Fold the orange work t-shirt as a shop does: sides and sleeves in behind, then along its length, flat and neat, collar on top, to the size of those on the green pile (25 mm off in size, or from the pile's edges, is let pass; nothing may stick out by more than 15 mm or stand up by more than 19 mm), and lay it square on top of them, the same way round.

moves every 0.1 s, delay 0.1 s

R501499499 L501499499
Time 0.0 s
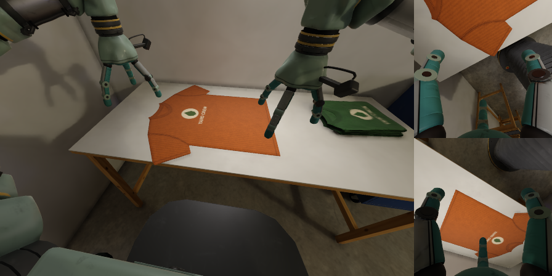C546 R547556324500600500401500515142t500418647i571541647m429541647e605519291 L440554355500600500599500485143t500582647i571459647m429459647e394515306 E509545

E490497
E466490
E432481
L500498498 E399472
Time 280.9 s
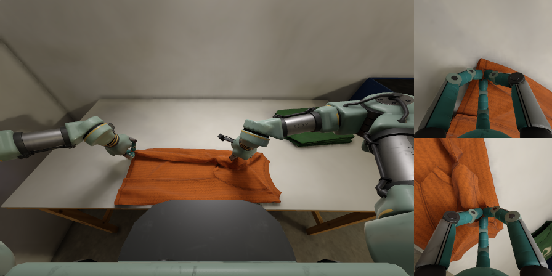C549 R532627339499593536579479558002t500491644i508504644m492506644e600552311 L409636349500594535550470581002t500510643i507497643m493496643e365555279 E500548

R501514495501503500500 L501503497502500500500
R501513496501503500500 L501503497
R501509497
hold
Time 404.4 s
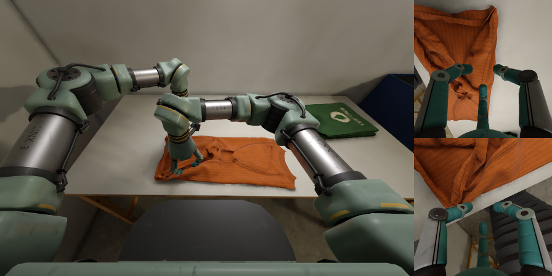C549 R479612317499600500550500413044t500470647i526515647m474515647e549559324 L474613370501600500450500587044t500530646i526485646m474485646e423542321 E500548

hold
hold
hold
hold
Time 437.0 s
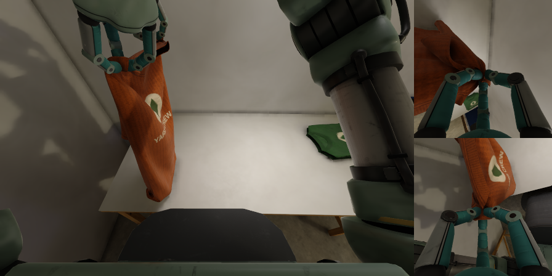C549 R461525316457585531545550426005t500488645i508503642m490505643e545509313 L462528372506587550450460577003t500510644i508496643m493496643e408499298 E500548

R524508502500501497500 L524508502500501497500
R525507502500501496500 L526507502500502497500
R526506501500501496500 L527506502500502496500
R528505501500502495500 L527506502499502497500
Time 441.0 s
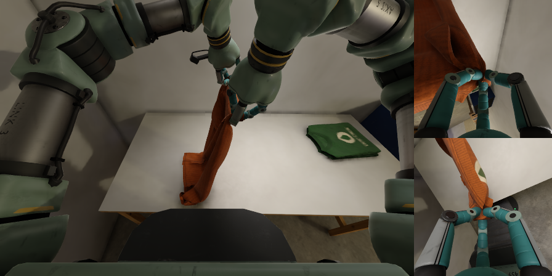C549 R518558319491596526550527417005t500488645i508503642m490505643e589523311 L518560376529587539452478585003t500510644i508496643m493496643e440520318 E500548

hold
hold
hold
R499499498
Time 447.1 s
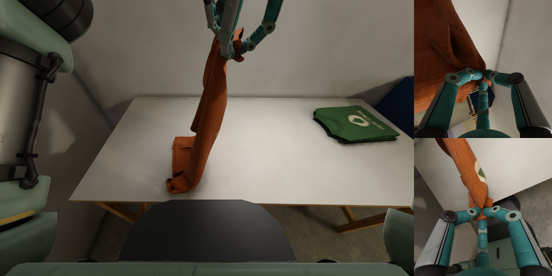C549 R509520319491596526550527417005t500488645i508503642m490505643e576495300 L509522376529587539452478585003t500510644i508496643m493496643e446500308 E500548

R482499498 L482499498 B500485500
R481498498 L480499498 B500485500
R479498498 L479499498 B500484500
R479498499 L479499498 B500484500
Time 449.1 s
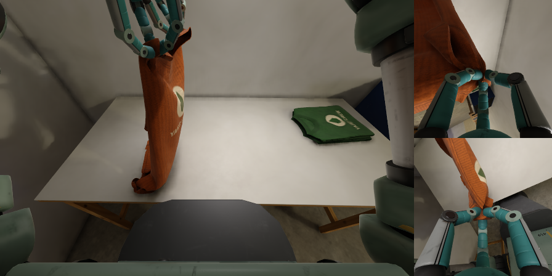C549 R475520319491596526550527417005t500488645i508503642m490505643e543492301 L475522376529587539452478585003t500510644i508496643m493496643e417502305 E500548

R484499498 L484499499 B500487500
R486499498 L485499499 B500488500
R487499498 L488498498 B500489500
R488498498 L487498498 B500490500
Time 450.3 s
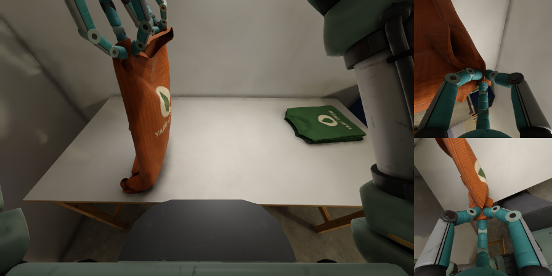C549 R463520319491596526550527417005t500488645i508503642m490505643e532492298 L463522376529587539452478585003t500510644i508496643m493496643e410503302 E500548

R501499498
hold
hold
hold
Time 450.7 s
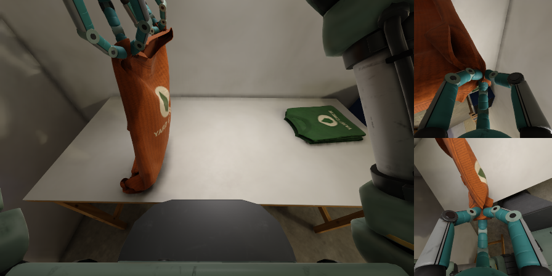C549 R463520319491596526550527417005t500488645i508503642m490505643e532492298 L463522376529587539452478585003t500510644i508496643m493496643e410503302 E500548

hold
hold
hold
hold
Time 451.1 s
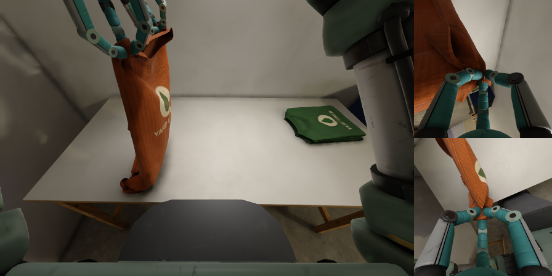C549 R463520319491596526550527417005t500488645i508503642m490505643e532492298 L463522376529587539452478585003t500510644i508496643m493496643e410503302 E500548

R506504498 L505503498
R510509498499500500500 L510508498
R515513499 L514513499499500501500
R517515499 L517516499498500501500
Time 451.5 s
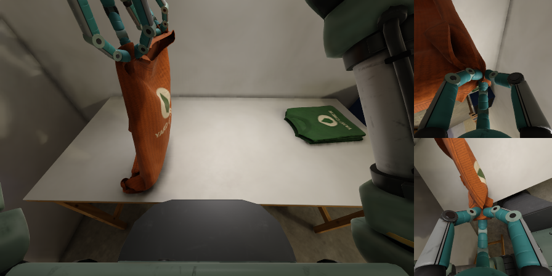C549 R465522319491596526550526417005t500488645i508503642m490505643e534492299 L465524376529587539452478585003t500510644i508496643m493496643e410504303 E500548

R518517499499500499500 L518517499
R519518498499500499500 L519518499498499501500
R519520498498500499500 L519519498
R520521498 L520520498498499501500
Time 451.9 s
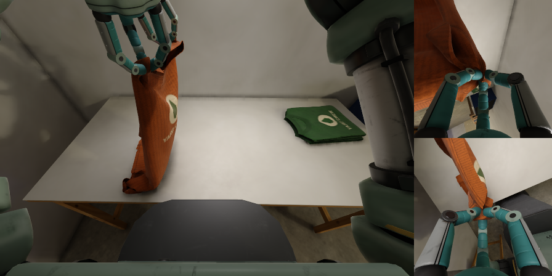C549 R470528319492597524550525417005t500488645i508503642m490505643e539496303 L470530376528589537452480585003t500510644i508496643m493496643e412506305 E500548

R521522498498500499500 L522521498
R522522499498500499500 L523522499498500501500
R523523499498500499500 L524523499
R524524499498501499500 L523523499498500501500
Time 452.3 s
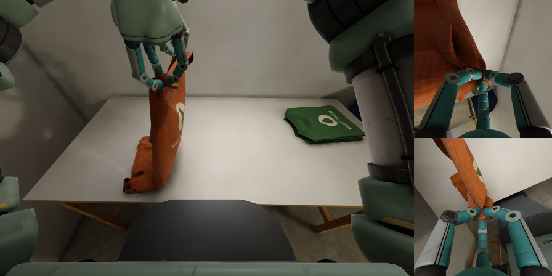C549 R477535319493597522550523416005t500488645i508503642m490505643e546501308 L477538376527590535452481586003t500510644i508496643m493496643e414509308 E500548

R524525498498501499500 L524524499498500501500
R524525498 L524524499498500501500
R524525498498500499500e522525513 L524525499498500500500
R524526499498500499500 L524525499498500500500
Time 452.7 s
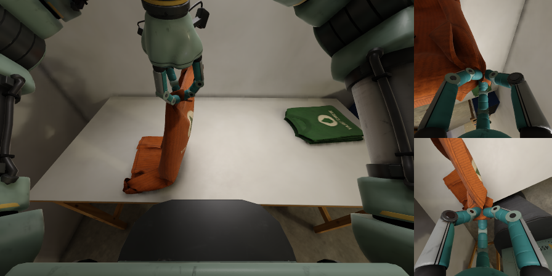C549 R484544319494598521550521416005t500488645i508503642m490505643e553507312 L484546376526591533452483586003t500510644i508496643m493496643e418512311 E500548

R524526499498500499500 L524525499498500500500
R524526499498500499500 L524525498498500501500
R524526498498500499500 L524525498498500501500
R524526498498500498500 L524525498498500501500
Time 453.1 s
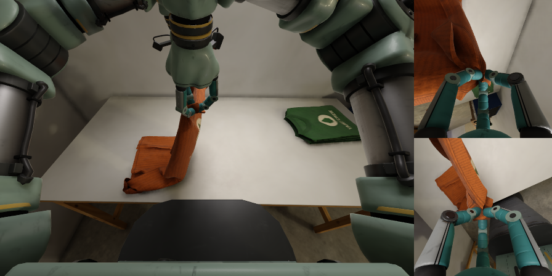C549 R492553319495598518550518415005t500488645i508503642m490505643e560514316 L492554376526592531452485586003t500510644i508496643m493496643e423516314 E500548

R524525499 L524525499498499500500
R523525499498500498500 L523524499498499500500
R522524499 L522524499498500500500
R521524499498501499500 L522523499498500500500
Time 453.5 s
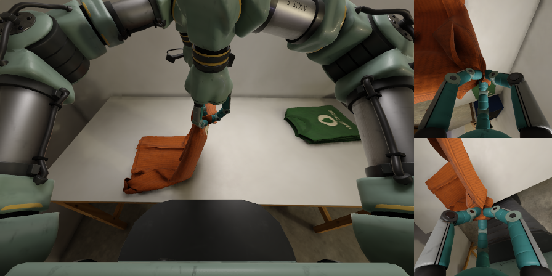C549 R500562319497599516550516415005t500488645i508503642m490505643e567521317 L500563376525593528451487586003t500510644i508496643m493496643e428521317 E500548

R521523499 L521523499498500500500
R521522498498500499500 L520521499
R520521498 L519520498498500501500
R518520498499500498500 L518519499
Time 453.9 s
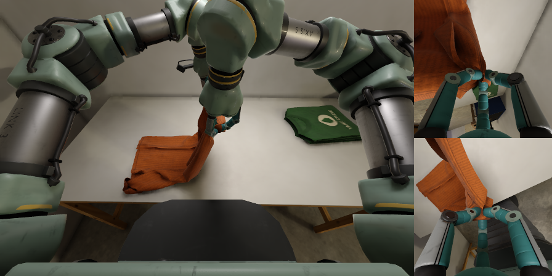C549 R506570319498599514550514414005t500488645i508503642m490505643e574527318 L506571376525593526452489587003t500510644i508496643m493496643e434525320 E500548

R517519499499500498500 L517518499
R516518499 L516518499499500500500
R514517499499500499500 L515516499499500500500
R512515498499500499500 L513514499
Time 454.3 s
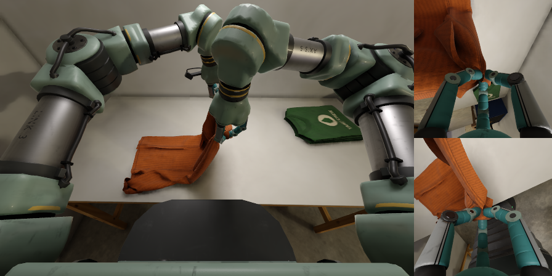C549 R512576319499599513550512414005t500488645i508503642m490505643e579532318 L512577376524594525452490587003t500510644i508496643m493496643e439528321 E500548

R508509498 L509510498499500500500
hold
R501500499
hold
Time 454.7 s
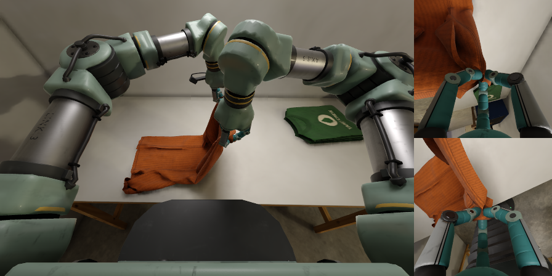C549 R515580319500599512550511414005t500488645i508503642m490505643e582535317 L515581376524594523452491587003t500510644i508496643m493496643e442531322 E500548

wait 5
R499499498
hold
L499498499
R498499498 L498498499 B500499500
R497499499 L497498499 B500498500
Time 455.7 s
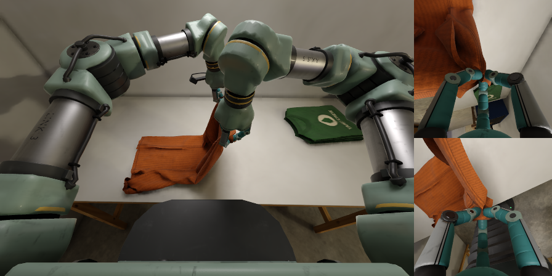C549 R515580319500599512550511414005t500488645i508503642m490505643e583535317 L515581376524594523452491587003t500510644i508496643m493496643e443531322 E500548

R496499499 L495499499 B500496500
R495499499 L494499498 B500495500
R494498498 L493499498 B500494500
R492498498 L492499498 B500493500
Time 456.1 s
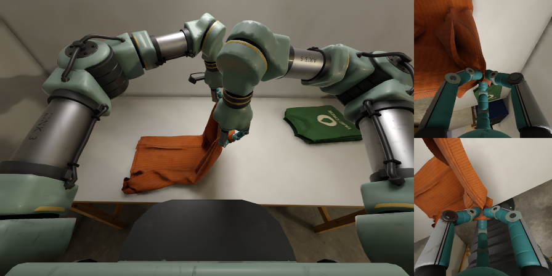C549 R514580319500599512550511414005t500488645i508503642m490505643e582535317 L514581376524594523452491587003t500510644i508496643m493496643e442531322 E500548

R490498498 L490498499 B500492500
R489499499e489506505 L489498499 B500491500
R488499499e488506505 L488498499 B500490500
R486499499e487504505 L486499499 B500489500
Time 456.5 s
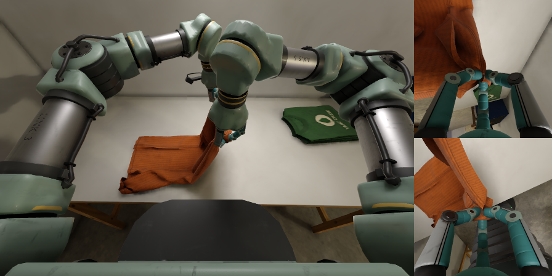C549 R511580319500599512550511414005t500488645i508503642m490505643e579535318 L511581376524594523452491587003t500510644i508496643m493496643e439531322 E500548

R485499498 L486499498 B500489500
R484499498 L485499498 B500488500
R483498498 L483498499 B500486500
R482498499 L482498499 B500485500
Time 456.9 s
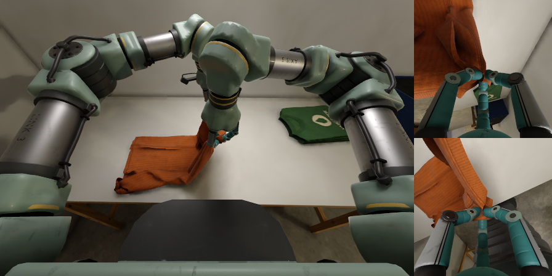C549 R506580319500599512550511414005t500488645i508503642m490505643e574536320 L507581376524594523452491587003t500510644i508496643m493496643e434531321 E500548

R483499499 L482498499 B500485500
R482499499 L481499498 B500485500
R480499499 L480499498 B500484500
R479498498 L479499499 B500484500
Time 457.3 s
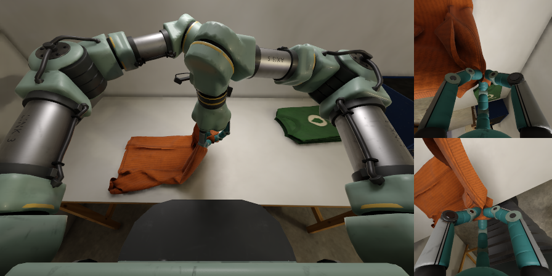C549 R501580319500599512550511414005t500488645i508503642m490505643e568535321 L501581376524594523452491587003t500510644i508496643m493496643e429531321 E500548

R479499498 L479498499 B500483500
R479499498 L479498499 B500483500
R479499499 L479498499 B500482500
R479498499 L479499498 B500482500
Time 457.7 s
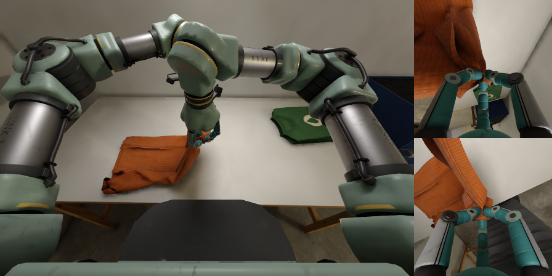C549 R494580319500599512550511414005t500488645i508503642m490505643e561535322 L494581376524594523452491587003t500510644i508496643m493496643e423531319 E500548

R478498499 L478499499 B500482500
R478498499 L478499499 B500483500
R478499498 L478498499 B500483500
R478499498 L478498498 B500482500
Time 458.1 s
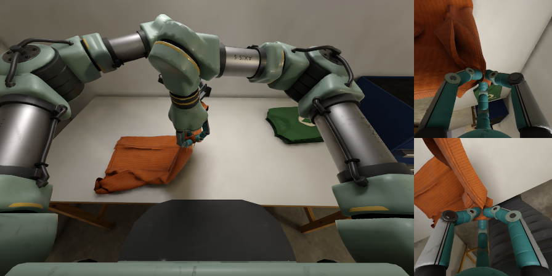C549 R486580319500599512550511414005t500488645i508503642m490505643e554534322 L486581376524594523452491587003t500510644i508496643m493496643e417532318 E500548

R479499498 L478498498 B500482500
R480499499 L480499498 B500483500
R481499499 L481499499 B500484500
R480499499 L480499499 B500484500
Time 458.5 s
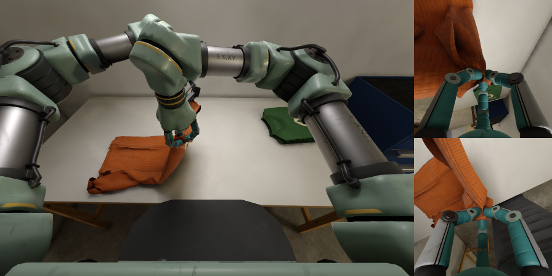C549 R479580319500599512550511414005t500488645i508503642m490505643e547533322 L479581376524594524452491587003t500510644i508496643m493496643e411532316 E500548

R481499498 L480499499 B500484500
R482498498 L482498498 B500485500
R483498498e483504498 L483498498 B500486500
R484498499 L484498498 B500486500
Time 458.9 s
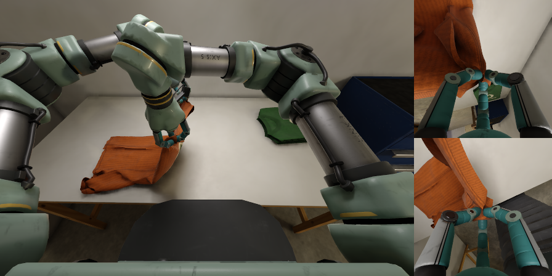C549 R473580319500599512550510414005t500488645i508503642m490505643e541533321 L473581376524594523452491587003t500510644i508496643m493496643e407532314 E500548

R484499498 L484499499 B500487501
R486499499 L486499499 B500488501
R487499499 L487498499 B500489500
R488499499 L488499499 B500490500
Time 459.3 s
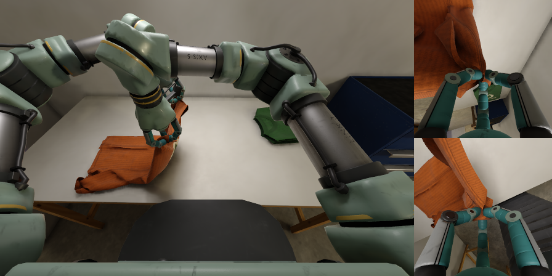C549 R467580319500599512550511414005t500488645i508503642m490505643e535533320 L467581376524594523452491587003t500510644i508496643m493496643e403532312 E500548

R489498498 L490498499 B500491500
R490498498 L491499499 B500492500
R492498499 L492499499 B500493500
R494499499 L493498498 B500494500
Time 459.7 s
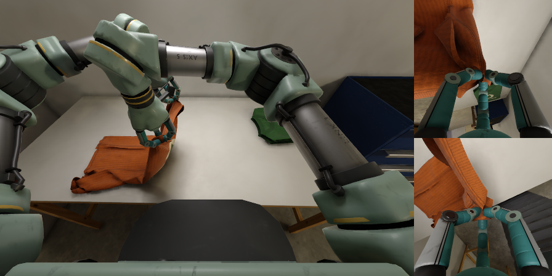C549 R463580319500599512550511414005t500488645i508503642m490505643e531533319 L463581376524594523452491587003t500510644i508496643m493496643e401533311 E500548

R495499499 L494498498 B500495500
R496499499 L496498498 B500496500
L498499499
R499498498 L499499499
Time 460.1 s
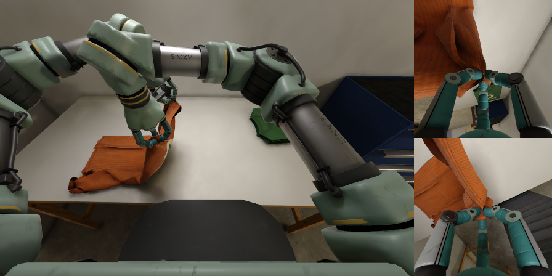C549 R461580320500599512550511414005t500488645i508503642m490505643e529533319 L461581376524594523452491587003t500510644i508496643m493496643e399533310 E500548

hold
hold
hold
hold
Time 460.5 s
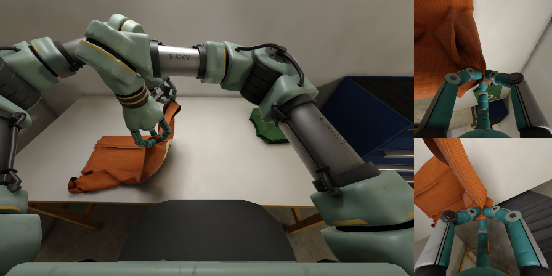C549 R460580319500599512550511414005t500488645i508503642m490505643e529532319 L460581376524594523452491587003t500510644i508496643m493496643e399533310 E500548

hold
hold
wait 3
R502499499 L501499499
R505503499 L505503498
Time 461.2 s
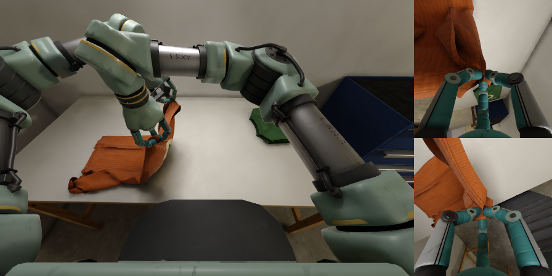C549 R460580319500599512550511414005t500488645i508503642m490505643e529532319 L460581376524594523452491587003t500510644i508496643m493496643e399533310 E500548

R509507498499500501500 L509507498499500501500
R513511498 L514511498
R516513499499500502500 L516512499
R518514499499500502500 L517513499499499501500
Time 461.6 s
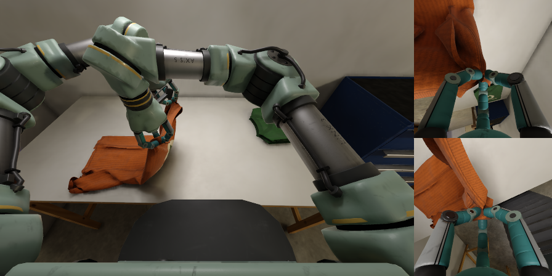C549 R462582319500599512550510414005t500488645i508503642m490505643e532534320 L462583376524594523452491587003t500510644i508496643m493496643e401534311 E500548

R518515499499500502500 L517514499498499501500
R518516498498500501500 L518516499498500502500
R519517498498500501500 L519517499
R520519498 L520518499499500502500
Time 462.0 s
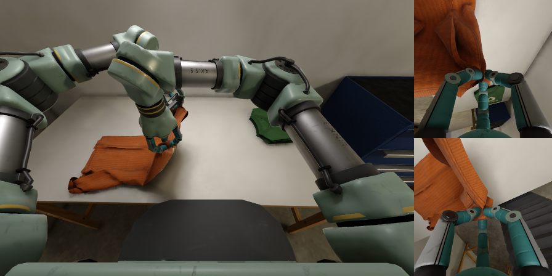C549 R468587319498599511550510414005t500488645i508503642m490505643e538539322 L467588376522595521451492587003t500510644i508496643m493496643e404536313 E500548

R521519499499500501500 L520518498
R521520499499499501500 L521519498498499501500
R521520499498499502500 L521519498498499501500
R522521498 L522521499498500502500
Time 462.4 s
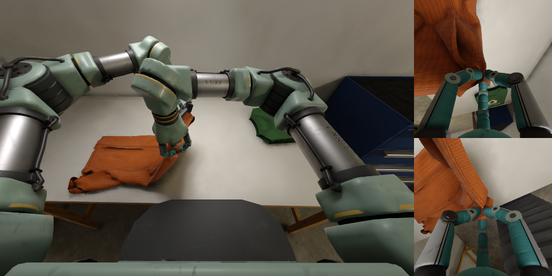C549 R474594319497600509550510414005t500488645i508503642m490505643e544545323 L474595376521596520451493587003t500510644i508496643m493496643e409539316 E500548

R522522498498500501500 L522521499498500502500
R523522498 L523521499
R523522498 L523521498499499501500
R523522498499500500500 L523522498499500501500
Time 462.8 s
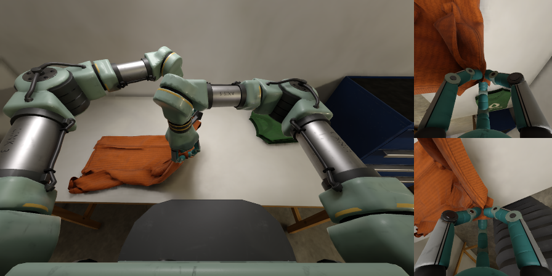C549 R481601319495600507550508414005t500488645i508503642m490505643e552552324 L480602376519597517451494587003t500510644i508496643m493496643e416542319 E500548

R523523498e523523498 L523522498498500502500
R522523499498500500500 L523523498498500502500
R522523499 L523522499
R522523499498500499500 L522522499499499501500
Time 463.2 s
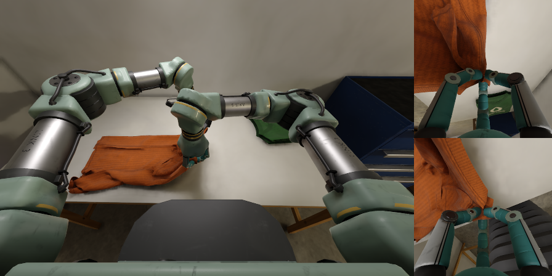C549 R488609319495600506550507414005t500488645i508503642m490505643e560558324 L488610375517597515451495587003t500510644i508496643m493496643e423547322 E500548

R522523498499500498500 L522522498498500501500
R522522498499500497500 L522522498498500501500
R521522498 L521522498498500502500
R521522498499500498500 L521522498
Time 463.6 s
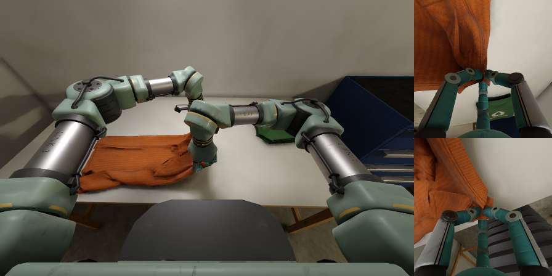C549 R495617319497600504550505414005t500488645i508503642m490505643e566564322 L495618375516598513451496587003t500510644i508496643m493496643e431551323 E500548

R520522498499500498500 L520521498499500501500
R520522498499500498500 L519521498499500501500
R518521498499500498500 L518520499
R518520498 L518520498499500500500
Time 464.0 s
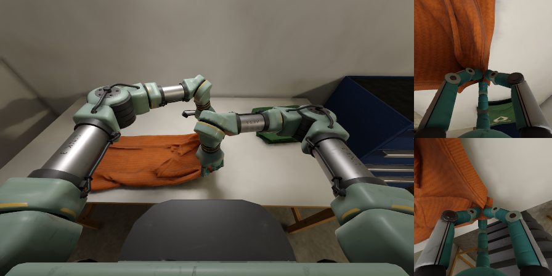C549 R502625318499600503550503414005t500488645i508503642m490505643e572568321 L501625375514598511451497587003t500510644i508496643m493496643e438556324 E500548

R517520499 L517519498499500500500
R516519499499500500500 L516519498
R515519499 L515518498
R514517498 L514517499499500500500
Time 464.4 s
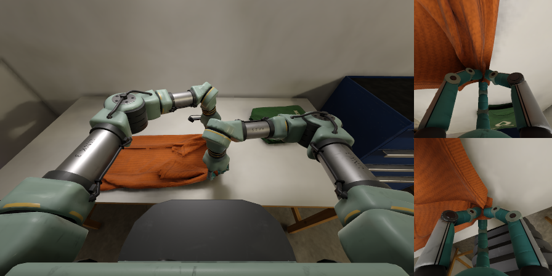C549 R507632318500600502550502414005t500488645i508503642m490505643e577572319 L507632375514599510451498587003t500510644i508496643m493496643e446561324 E500548

R514516499 L513516499
R512515498499500500500 L512515498
R511514498 L511513498
R507509498 L507509498
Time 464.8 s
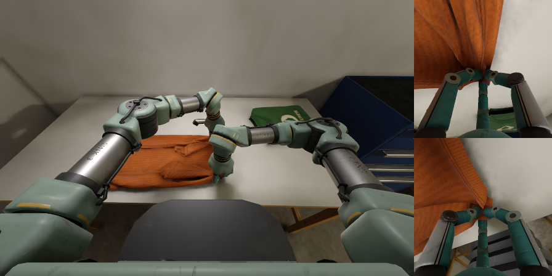C549 R512638318500600501550501414005t500488644i508503642m490505643e582575316 L512638375514599509451499587003t500510644i508496643m493496643e452565323 E500548

hold
R501501499
hold
L500498498
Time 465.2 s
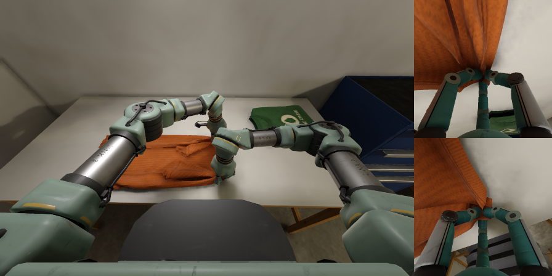C549 R514640318500600500550500414005t500488644i508503642m490505643e583577315 L514641375514599509451499587003t500510644i508496643m493496643e454567323 E500548

hold
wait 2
R500499500 L500498498
hold
hold
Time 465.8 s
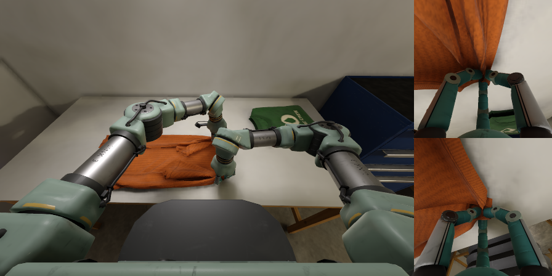C549 R514641318500600500550500414005t500488644i508503642m490505643e583577315 L514641375514599509451499587003t500510644i508496643m493496643e454566323 E500548

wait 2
L500499499t500484491i480511485m520511485
R500499499500500501500 L500500499t500493496i490506493m510505493
R500499499500500502500 L500501499t500505501i503498501m496497501
R500499498500500503500 L501501498t500509502i509495503m490494503
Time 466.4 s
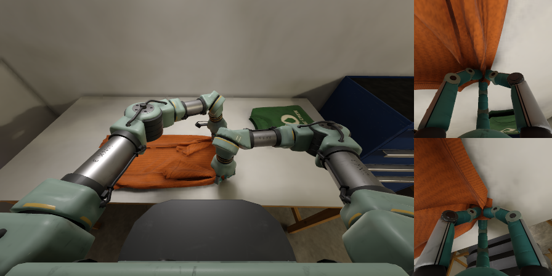C549 R514641318500600500550500414005t500488644i508503642m490505643e584577315 L514641375514599509451499587003t500510644i508496643m493496643e455567323 E500548

R500499498500500504500 L502500498t500515503i514492504m485491504
R500499499500500504500 L502498498t500509502m490494503
R500499499500500504500 L501496498t500509501i510494501m491495501
R500499499500500504500 L501494498t500503500i504498500m497498500
